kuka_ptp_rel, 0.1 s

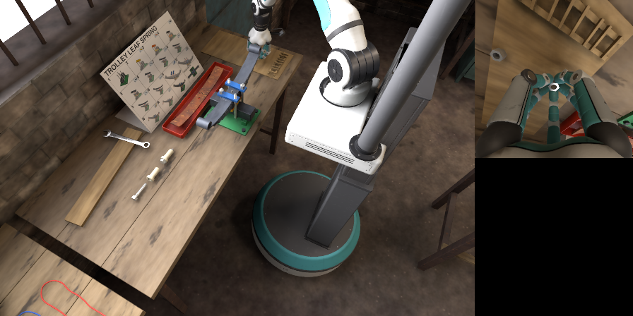R joints 39 52 95 1 33 -104, 495 -344 892, 0 1 -100, 43 90 1, 14, tips 0 -15 145, 15 -5 146, 9 12 146, -9 11 145, -14 -5 145. Torso joints 811. Base. Camera 34 795 1923, 24 -47 -85, -89 -45 0

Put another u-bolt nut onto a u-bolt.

PTP_REL {A1 0.06, A2 -2.41, A3 0.76, A4 -0.03, A5 1.65, A6 -0.02}
GRIP(0.3)
